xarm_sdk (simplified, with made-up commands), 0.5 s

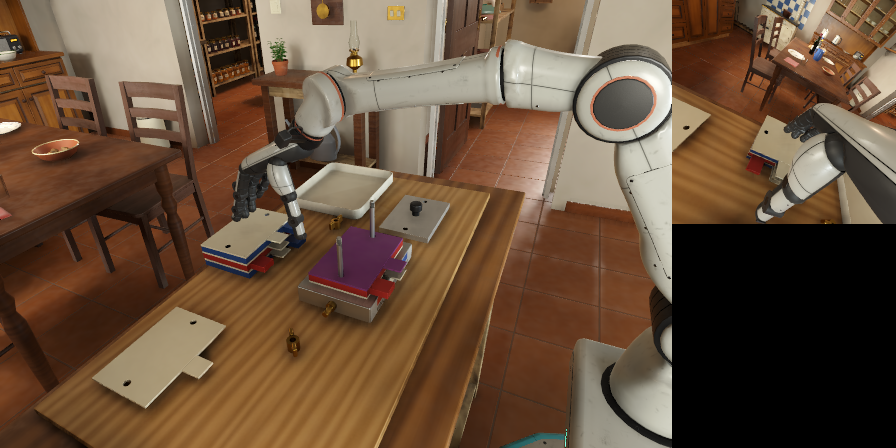R 787 34 125, 1 14 -99, 100 -9 0, 136, tips 21 -14 176, 30 147 177, 5 147 178, -18 148 172, -39 146 146. Base. Camera 302 627 566, 41 -75 -52, -89 -46 -5
arm.set_servo_cartesian([787.3, 34.2, 125.4, -179.9, -8.2, 84.9])
arm.set_gripper_position(850)
arm.move_thumb(21.4, -13.6, 175.8)
arm.move_index(30.0, 147.1, 177.4)
arm.move_middle(5.1, 147.0, 178.1)
arm.move_ring(-18.2, 147.7, 172.4)
arm.move_little(-39.4, 146.1, 146.4)
base.move(0.0, 0.0, 0.0)

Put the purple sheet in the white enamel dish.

arm.set_servo_cartesian([668.9, 33.9, 119.8, -179.6, -9.3, 84.6])
arm.move_thumb(21.5, -13.2, 176.2)
arm.move_index(29.9, 147.0, 177.8)
arm.move_middle(5.2, 147.1, 178.0)
arm.move_ring(-18.1, 148.2, 172.4)
arm.move_little(-39.6, 146.8, 146.1)
base.move(-0.1, -0.1, 0.0)
